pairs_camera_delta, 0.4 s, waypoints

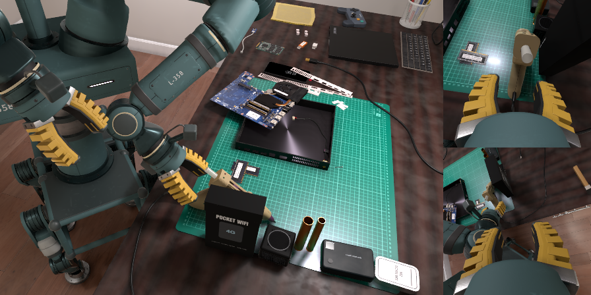R -210 -11 540, 48 68 56, -43 74 -53, 47. L -55 75 745, 64 65 40, -27 68 -68, 55. Camera 653, 4 -70 -71

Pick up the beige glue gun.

R: position x=-14 y=+11 z=+32 rotation rx=-14.9 ry=+0.4 rz=-24.2 grip=-2 | L: position x=+26 y=+28 z=+17 rotation rx=-0.2 ry=-0.3 rz=+0.1 grip=-2
